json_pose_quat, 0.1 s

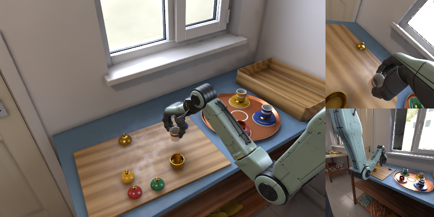R 597 78 856, 0 0 -100, 99 12 1, 42, tips 20 25 149, 31 86 150, 8 86 150, -13 49 72. Base. Camera -27 502 1543, 69 -41 -60, -54 -84 -4
{"arm": {"position": [0.597, 0.078, 0.856], "rotation": [0.001, 0.664, 0.747, 0.003], "gripper": 0.042, "thumb": [0.020, 0.025, 0.149], "index": [0.031, 0.086, 0.150], "middle": [0.008, 0.086, 0.150], "ring": [-0.013, 0.049, 0.072]}, "base": [0.000, 0.000, 0.000]}

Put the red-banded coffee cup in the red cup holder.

{"arm": {"position": [0.581, 0.030, 0.862], "rotation": [0.000, 0.690, 0.724, -0.001], "gripper": 0.027, "thumb": [0.021, 0.033, 0.148], "index": [0.030, 0.082, 0.150], "middle": [0.008, 0.081, 0.149], "ring": [-0.013, 0.050, 0.069]}}
